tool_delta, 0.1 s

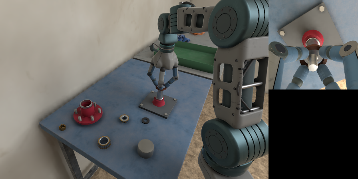R 133 404 606, 0 100 0, 96 0 -27, 28, tips 0 -24 157, 26 0 158, 0 23 157, -25 0 157. Base. Camera 534, 1 59 81, 100 -2 0

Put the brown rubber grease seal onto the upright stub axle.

R500499526500500500495t500502499i497500499m500497499r503500499
